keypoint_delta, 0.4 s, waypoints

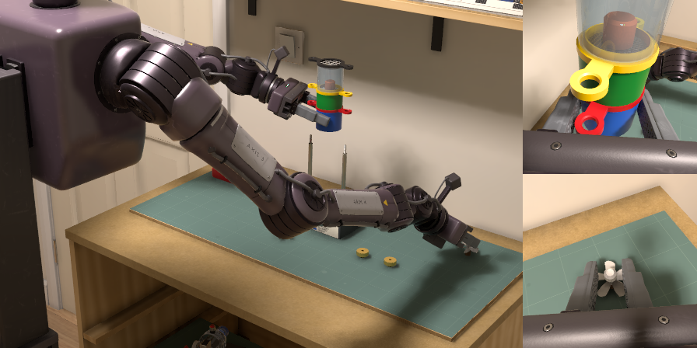R 436 862 1620, 69 58 44, 53 0 -85, 24. L 145 640 1768, 89 31 -34, -36 0 -93, 54. Base. Camera 910, 0 40 92, 100 0 0

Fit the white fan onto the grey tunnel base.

R501501501512500479487499520 L500500501504500508497500490 B500500500
